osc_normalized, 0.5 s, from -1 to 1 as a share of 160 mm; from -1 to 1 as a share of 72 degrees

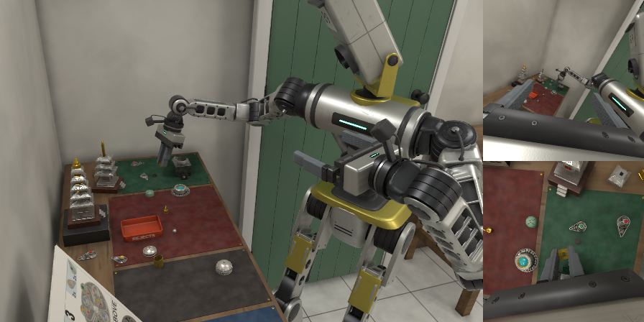R 224 -616 70, 33 -7 -94, -19 -98 0, 17. L 419 88 441, -25 -97 -7, -96 24 12, 110. Base. Camera 1032 393 750, -69 -56 -46, -65 76 6

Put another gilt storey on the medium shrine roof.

[0.483, -0.003, 0.099, 0.002, 0.001, -0.120, 0.84, 0.000, 0.000, 0.000, 0.000, 0.000, 0.000, -1.00, 0.000, 0.000, 0.000]
